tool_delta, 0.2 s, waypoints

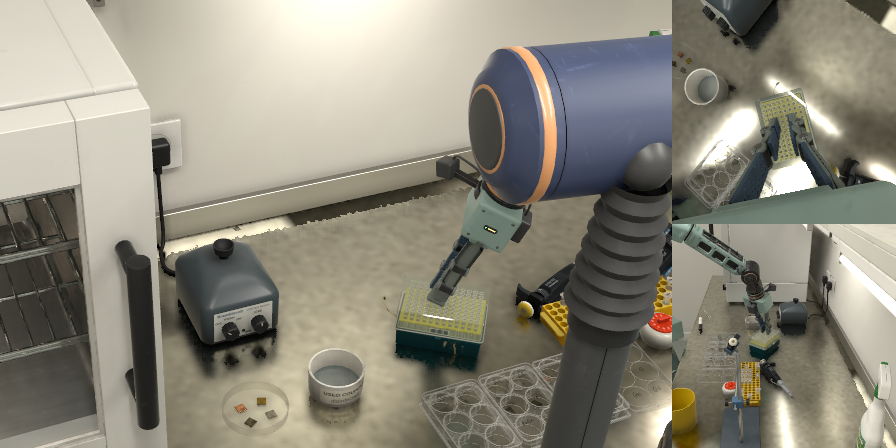R 200 981 1213, -34 94 8, 20 -1 98, 16. Camera 1068, 3 59 81, 100 -5 0

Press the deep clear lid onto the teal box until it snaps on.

R499500502
